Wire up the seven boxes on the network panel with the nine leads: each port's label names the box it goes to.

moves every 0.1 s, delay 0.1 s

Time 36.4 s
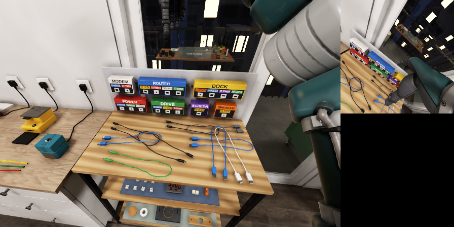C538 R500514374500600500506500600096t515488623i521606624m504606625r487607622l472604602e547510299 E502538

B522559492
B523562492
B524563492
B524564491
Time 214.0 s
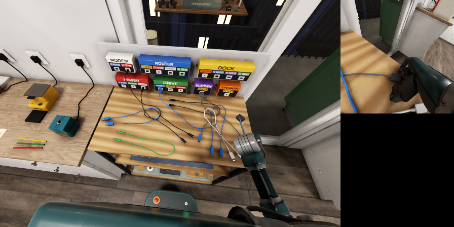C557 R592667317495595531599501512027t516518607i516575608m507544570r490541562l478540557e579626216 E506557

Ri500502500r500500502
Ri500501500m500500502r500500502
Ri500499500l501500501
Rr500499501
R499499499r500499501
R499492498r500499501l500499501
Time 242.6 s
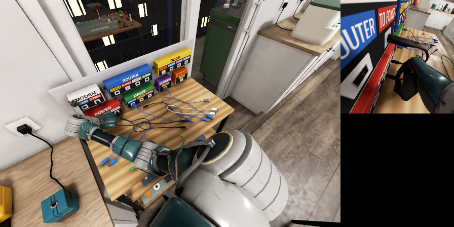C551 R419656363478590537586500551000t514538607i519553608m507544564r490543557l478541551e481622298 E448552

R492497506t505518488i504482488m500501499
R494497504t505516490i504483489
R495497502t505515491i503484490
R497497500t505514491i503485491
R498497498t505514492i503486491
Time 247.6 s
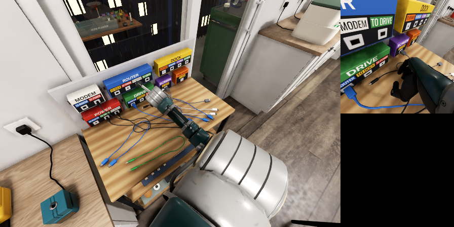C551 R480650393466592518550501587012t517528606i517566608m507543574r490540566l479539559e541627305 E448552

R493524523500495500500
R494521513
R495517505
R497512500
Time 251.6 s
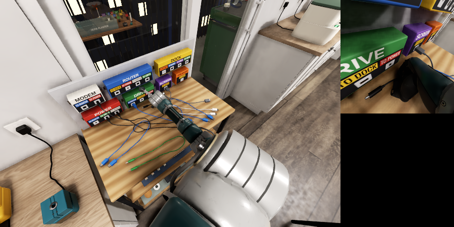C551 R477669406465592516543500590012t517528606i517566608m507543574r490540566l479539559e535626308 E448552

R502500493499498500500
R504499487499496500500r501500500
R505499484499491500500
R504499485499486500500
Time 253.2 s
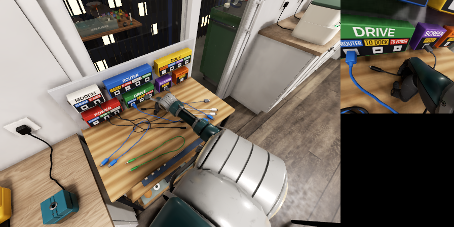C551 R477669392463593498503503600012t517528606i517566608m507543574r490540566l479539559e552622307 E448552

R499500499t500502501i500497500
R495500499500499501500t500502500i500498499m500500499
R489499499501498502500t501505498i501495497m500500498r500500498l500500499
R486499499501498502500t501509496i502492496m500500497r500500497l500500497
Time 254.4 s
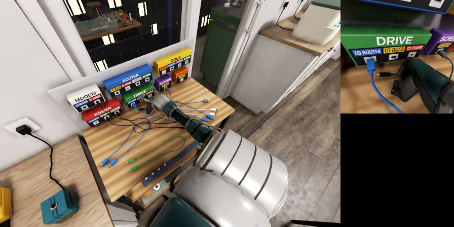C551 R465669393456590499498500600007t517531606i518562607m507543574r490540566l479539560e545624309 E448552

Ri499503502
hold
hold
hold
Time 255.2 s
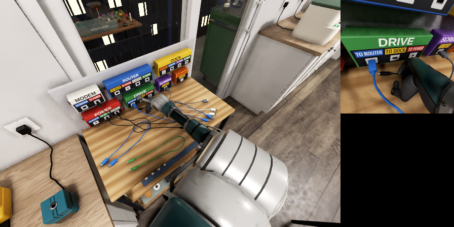C551 R464668393457590500500500600011t517529606i517566608m507543574r490540566l479539560e544624309 E448552

R500493502500512496500
R500494503500514495500
R500494504500514494500
R500497503500512494500i500501499
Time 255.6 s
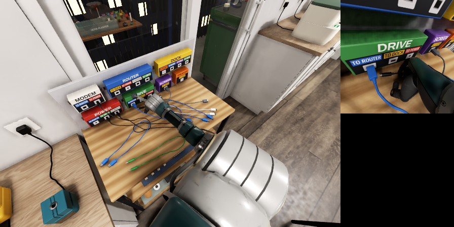C551 R464667394463593506518501598015t517527606i517570609m507543574r490540566l479539560e538627307 E448552

R500498502500510495500i500499499
R501499501500508497500
R501499500499506498500i500498500
R501499499499504498500i501497500
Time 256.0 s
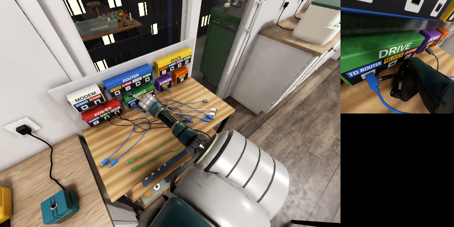C551 R465666395469595511532500595015t517527606i517570608m507543574r490540566l479539560e531628306 E448552

R500499500500502499500
hold
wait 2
R501500499
R501501499
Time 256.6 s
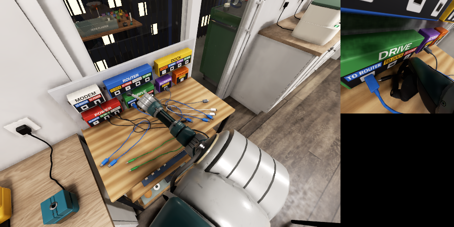C551 R465666396471595511535500594014t517527606i518567608m507543574r490540566l479539560e529628307 E448552

R500502499500501500500
R500503499
R500503498
R500503498
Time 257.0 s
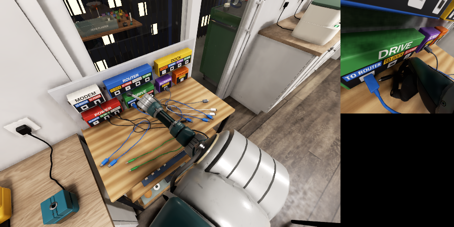C551 R465668396471595511535500593014t517527606i518567608m507543574r490540566l479539560e529628306 E448552

R500503499
R500503499
R500499498i499500500
R500498498
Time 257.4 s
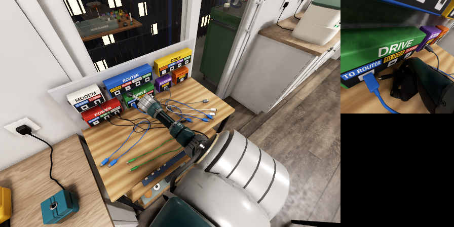C551 R465669396471595511535500593013t517527606i518567607m507543574r490540566l479539560e529628306 E448552

R500499499
hold
hold
Ri499501500
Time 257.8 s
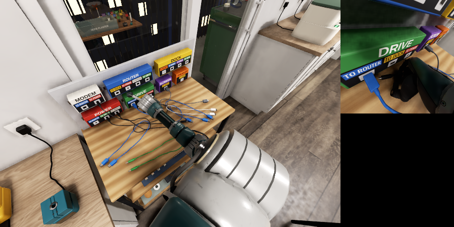C551 R465668396471595511535500593013t517527606i517567607m507543574r490540566l479539560e529628306 E448552

R501498500
R503493502500502500500
R507489505500504500500
R511490508500506500500i500500501
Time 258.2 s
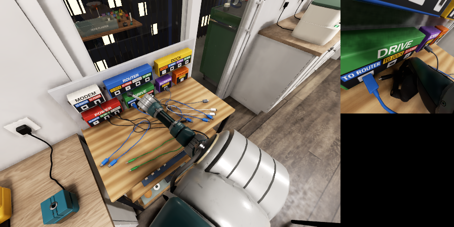C551 R466667397471595512537500593014t517527606i517568607m507543574r490540566l479539560e529628307 E448552

R514494510500506499500
R512499509500505499500i500499500
R509501507500504500500
R505502504500503500500
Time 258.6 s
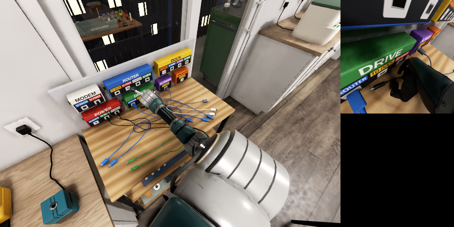C551 R471665401473595513544500590014t517527606i517567608m507543574r490540566l479539560e529627308 E448552

R502502501501502500500
hold
hold
R500500499
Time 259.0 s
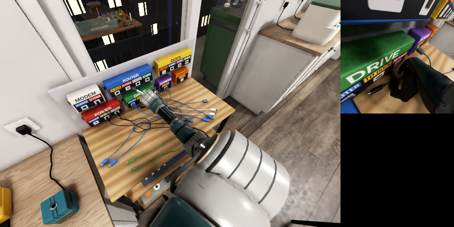C551 R472666402473595515547500588013t517527606i517567608m507543574r490540566l479539560e528627308 E448552

hold
hold
hold
R500500498
R501501498
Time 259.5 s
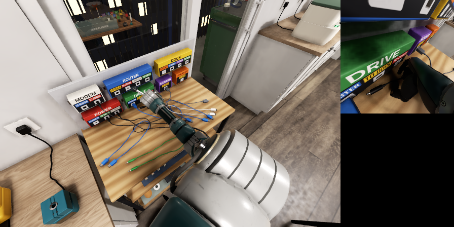C551 R472666402473595515547500588013t517527606i517567608m507543574r490540566l479539560e528627308 E448552

R501503499
R500503499
R499503499
R500503498
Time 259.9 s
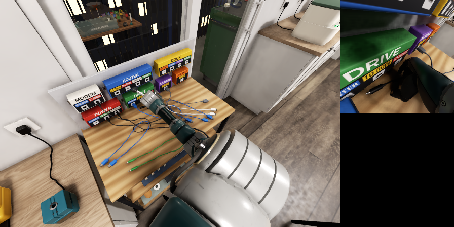C551 R472668402473595515547500588013t517527606i517567608m507543574r490540566l479539560e528627308 E448552

R500503498
R501503499
R500503499
R500499499
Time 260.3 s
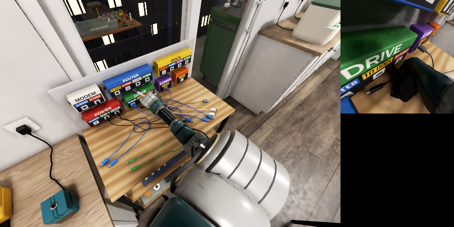C551 R472669402473595515547499588013t517527606i517566607m507543574r490540566l479539560e528628308 E448552

Ri500501500
hold
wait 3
Rt500503500i500498500
R500500499t500505500i500495500
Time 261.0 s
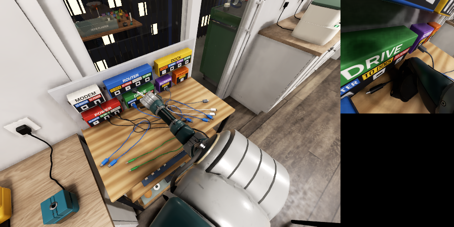C551 R472669402473595515547500588013t518527606i517567607m507543574r490540566l479539560e528627308 E448552

R500501499
Ri501495500
R501502498i501495500
Rt500501500
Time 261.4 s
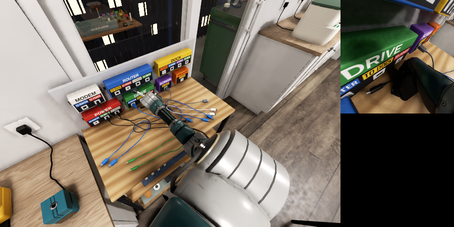C551 R472669402473595515547499588006t518531606i518562607m507543574r490540566l479539560e528627308 E448552

Rt499502500i500496500
R500502499t499503501i500496501
Rt499504501i500496501
R500503498t500504500i501496500
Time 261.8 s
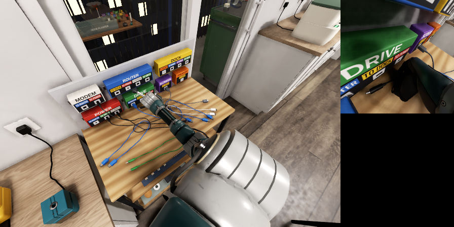C551 R472669402473595515547499588000t518534606i519556608m507543574r490540566l479539560e527628308 E448552

Ri501495500
Rt500503500
Ri500496500
Rt499503500i500496499
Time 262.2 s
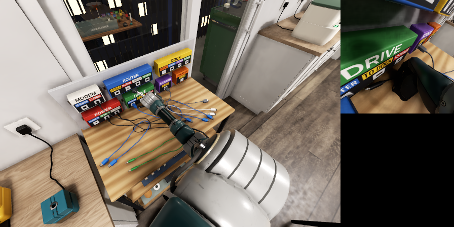C551 R472669403473595515547499588000t518537606i519552608m507543574r490540566l479539560e527628308 E448552

R500503498t499504500i500495499
Rt499500500i500499500
Rt500503499i501497498m500500499r500500499l500500499
R500502498t500506497i501494496m500500497r500500497l501500497
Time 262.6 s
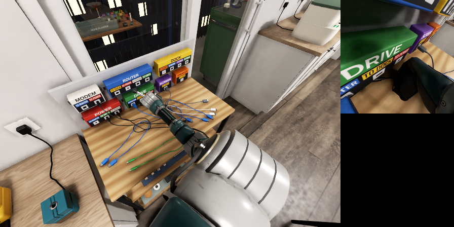C551 R472669403473595515547499588000t518537606i519552608m507543574r490540566l478539560e527628308 E448552

R500502498
Rm500500497r500500497l501501497
Rm500500497r500500497
Rm500500497r500500497l500500498
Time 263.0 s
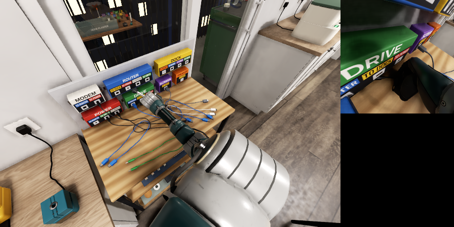C551 R472669402473595515547499588000t518537606i519552608m507543570r490540563l479540556e527628308 E448552

Rm500500497r500500497l500500498
R501502498m500500497r500501497l500500498
R504502494499499500500m500500497r500501497l500501498
R507502490499498500500m500500497l500501498
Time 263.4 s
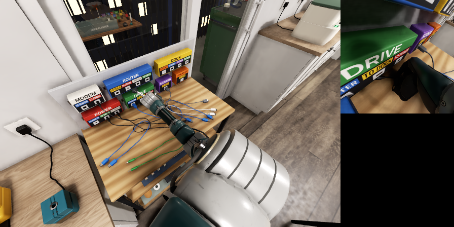C551 R473669402473595515546500589000t518537606i519552608m507543566r490541559l478540553e528628308 E448552

R509502488500497500500r500501498l500501498
R510502488500497500500m500501498
R509502489r500501499l500501499
R509502489499498500500r500501499
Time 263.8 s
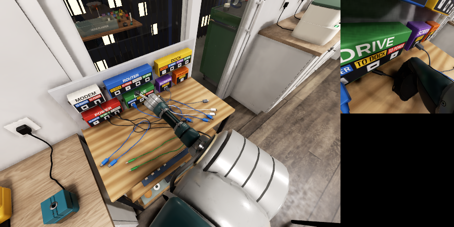C551 R476669398472595514543500590000t518537606i519552608m507544563r490541557l478542551e534629304 E448552

R509503488499497500500m500501499
R509503488500497500500r500501499
R509502488500497500500
R510502488
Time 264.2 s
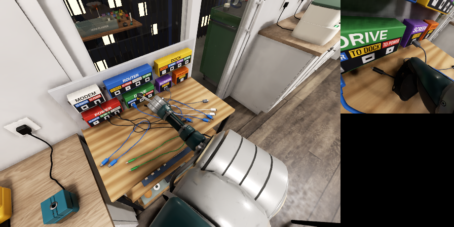C551 R479669394471595513539500592000t518537606i519552608m507545563r490542556l478542551e538629302 E448552

R510502489499498500500
R509503488499497499500
R509503488500497499500
R509502488500498500500
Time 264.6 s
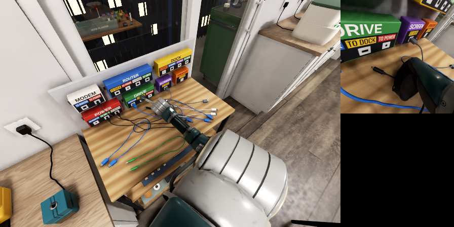C551 R482669389471595511535500594000t518537606i519552608m507545562r490543556l478542551e544630298 E448552

R507502492499499500500
hold
hold
hold
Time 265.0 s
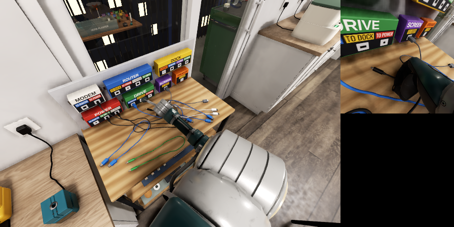C551 R484669388471595510534500594000t518537606i519552608m507545562r490543556l478542551e546629297 E448552

R500499499500500500500
hold
hold
hold
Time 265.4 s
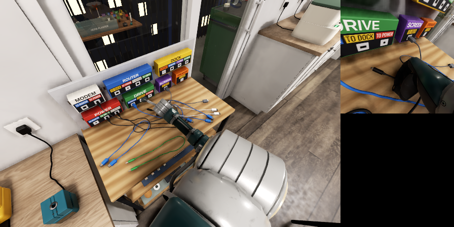C551 R484669388471595510534500594000t518537606i519552608m507545562r490543556l478542551e546629297 E448552

hold
Rt500504498i501497498m499499502r500500501l501499501
Rt499497499i499506499m500498504r500500503l501498503
Rt499491500i498513499m500499509r500498508l500499505
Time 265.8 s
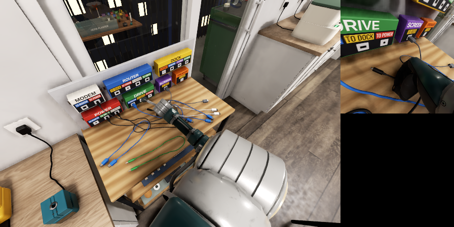C551 R484669387471595510534500594000t518537606i519553607m506544565r490542557l478541552e546629297 E448552

Rt499489502i498514500m500500506r500498505l501498507
Rt500492502m500500503r500499503l500499506
Rt500496500m499500504r500500502l501499505
hold
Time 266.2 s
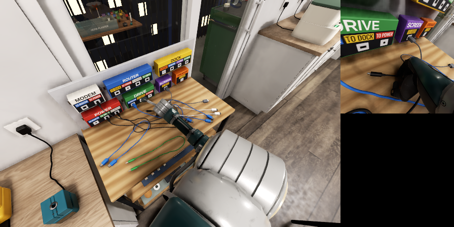C551 R484669387471595510534501594013t517527607i517566607m506543571r490541563l479539560e546629297 E448552

Rm500500503r500500502
R500494499r500500502l500500501
R501487498
R501482498t500501500
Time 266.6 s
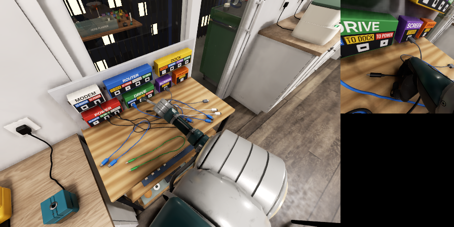C551 R484668387471595510534501594014t517526606i517567607m506543574r490541566l479539561e546629297 E448552

R501482498l500500499
R500485499l500500498
R500490500
R500494500
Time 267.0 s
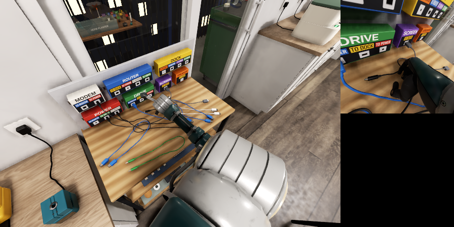C551 R484661387471595510534500594013t517527606i517567607m506543574r490541566l479539560e547629299 E448552

R500497499
hold
R500499498
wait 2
R500489499t500501500i500499500
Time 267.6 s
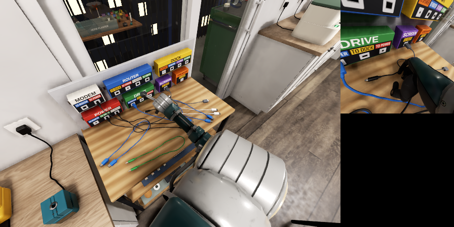C551 R484660387471595510534500594013t517527606i517567607m506543574r490541566l479539560e547628299 E448552

R499479499500498500500t500505500i500495500
R498477500500492501500
R497482500501487502500t500502499i500498499m500500499l500500499
R494491502501483503500t500499500i500499500m499500500l501500500e517488510
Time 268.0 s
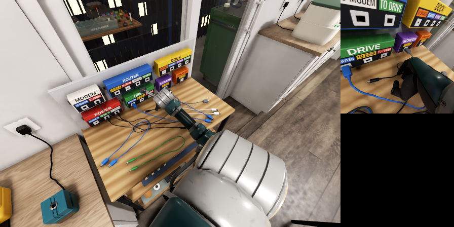C551 R483652387469595507524500597007t517531606i518563607m506543574r490541566l479539560e550626302 E448552

R491500504500481504500t500498500i500499500e515488511
R490507505500481504500t500501499i500496499m500500499r500500499l500500499e512489511
R490511505500481504500t501500500i500499500m500500501r500499500l499500500
R491512505500481503500t500502499i500498499m500501500r500500499l500500499
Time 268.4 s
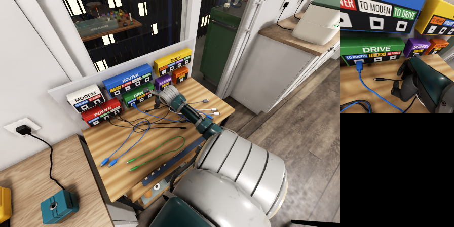C551 R478654390463593497496501600006t518531605i518561607m506543573r490540566l479539559e555621306 E448552

R493511505500482503500t500501501i500501501m500501501r500500501l500500501
R495510504500485503500
R496508503500488503500m500500501
R497507502500491502500
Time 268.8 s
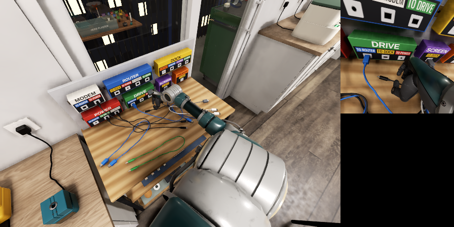C551 R476659391462592488472501596006t518532606i518562608m506544574r490540566l478539560e557617311 E448552

R498507502500494501500
R498507501500497501500
R498505500
R499503499
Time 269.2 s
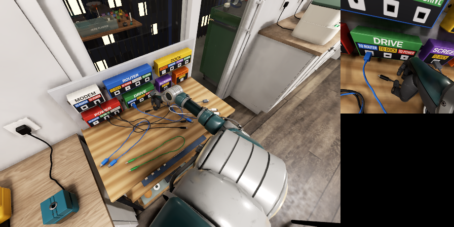C551 R475662393461591486467501594006t518532606i518562608m506544574r490540566l478539560e556616313 E448552

hold
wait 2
R499500498
R497500498
R496500497
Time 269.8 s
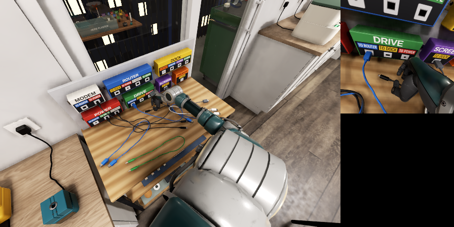C551 R475663392461591486467501594006t518532606i518562608m506544574r490540566l478539560e555617313 E448552

R496501497
R496502497
R495502497
R496502497501500500500
